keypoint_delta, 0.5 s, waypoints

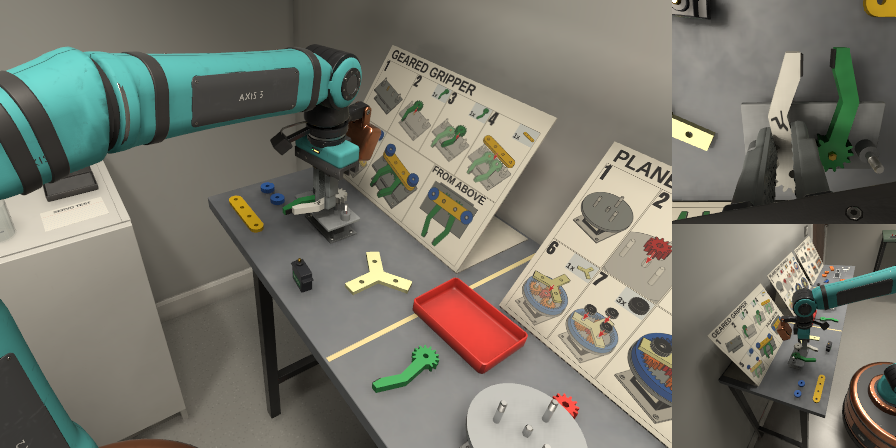R -4 479 702, 0 100 0, -70 0 71, 14. Camera 568, 2 61 79, 100 -3 0

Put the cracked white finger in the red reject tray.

R583471419500501515497500486
